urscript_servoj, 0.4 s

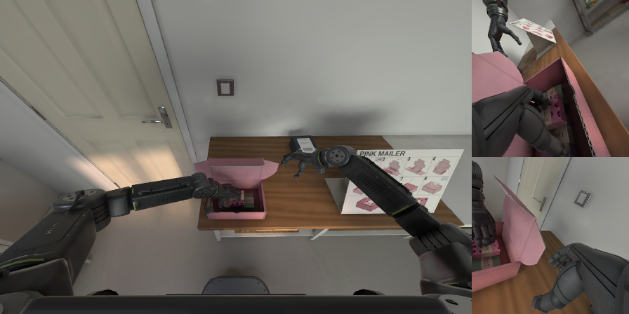R joints 30 52 -37 94 83 -52 -14, 525 -227 1035, -8 29 -95, 81 57 11, 60, tips 13 3 104, 18 76 105, 4 76 105, -11 76 102, -23 77 91. L joints 51 36 -89 97 59 -36 -6, 436 26 922, 1 -1 -100, -35 94 -1, 70, tips 13 2 104, 18 -80 105, 3 -80 105, -10 -81 102, -23 -80 90. Torso joints 901. Base. Head 0 49. Camera 131 -1 1569, 66 0 -75, 0 -100 0
servoj([0.5205, 0.9130, -0.6410, 1.6438, 1.4538, -0.9111, -0.2406]) # right
rq_move(66) # right
set_thumb([0.013, 0.003, 0.104]) # right
set_index([0.018, 0.076, 0.105]) # right
set_middle([0.004, 0.076, 0.105]) # right
set_ring([-0.011, 0.076, 0.102]) # right
set_little([-0.023, 0.077, 0.091]) # right
servoj([0.8967, 0.6245, -1.5483, 1.6985, 1.0213, -0.6290, -0.0977]) # left
rq_move(35) # left
set_thumb([0.013, 0.002, 0.104]) # left
set_index([0.018, -0.080, 0.105]) # left
set_middle([0.003, -0.080, 0.105]) # left
set_ring([-0.010, -0.081, 0.102]) # left
set_little([-0.023, -0.080, 0.090]) # left
set_torso([0.901])
set_base([0.000, 0.000, 0.0000])
set_head([-0.0008, 0.8516])

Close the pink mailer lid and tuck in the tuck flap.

servoj([0.4257, 0.9236, -0.6543, 1.7743, 1.4311, -0.8301, -0.2812]) # right
rq_move(67) # right
set_ring([-0.011, 0.075, 0.102]) # right
servoj([0.8975, 0.6174, -1.5533, 1.6887, 1.0251, -0.6383, -0.0990]) # left
rq_move(33) # left
set_index([0.018, -0.080, 0.106]) # left
set_middle([0.004, -0.081, 0.106]) # left
set_ring([-0.011, -0.081, 0.102]) # left
set_little([-0.024, -0.082, 0.089]) # left
set_base([0.000, 0.000, 0.0002])
